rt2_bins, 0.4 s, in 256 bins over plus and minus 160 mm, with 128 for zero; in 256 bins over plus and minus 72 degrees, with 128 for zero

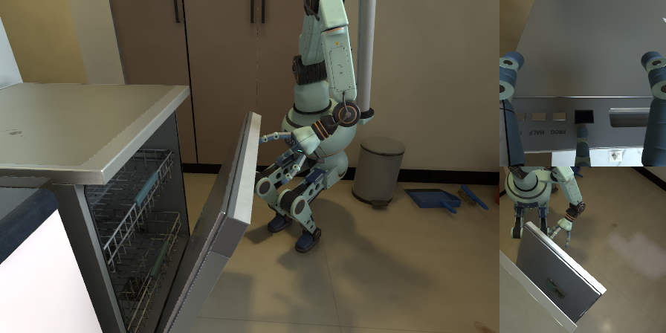R 380 204 654, 61 -52 -60, 79 47 40, 142, tips 0 -82 147, 71 41 147, -71 41 147. Camera 1003 794 1086, -58 -66 -47, -75 66 0

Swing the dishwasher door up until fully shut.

0 181 76 153 123 122 128 0 128 128 128 128 128 128 128 128 128
